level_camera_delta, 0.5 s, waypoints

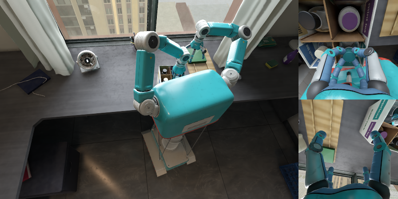R 344 853 865, 1 100 0, -91 1 40, 126, tips 0 -71 123, 71 0 123, 0 71 123, -71 0 123. L 230 932 721, 0 100 -3, 67 2 74, 26, tips 0 21 123, 18 0 124, 0 -19 123, -22 0 123. Base. Camera 1930, 3 87 50, 100 -4 0

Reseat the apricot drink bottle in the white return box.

R500500500i501500499m500500500r500500500 L500509501500500500485t500497499i494498498m501505498r505498498 B500500500
